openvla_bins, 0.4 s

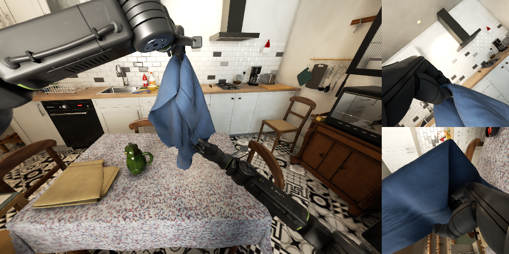R 30 48 499, -77 -56 -31, -31 -10 94, 29, tips 13 19 105, 18 61 105, 3 61 105, -10 61 102, -23 63 91. L -29 -215 390, 11 25 96, -10 97 -24, 0, tips 13 -33 104, 18 -43 106, 3 -40 106, -10 -38 103, -23 -40 92. Base. Head -3 29. Camera 563, 0 -88 -48

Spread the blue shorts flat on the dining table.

126 126 127 128 128 128 54 128 133 128 128 123 128 128 123 128 128 123 128 128 123 128 128 128 128 128 128 128 0 128 128 128 128 128 128 128 128 128 128 128 128 128 128 128 128 128 128 128 128
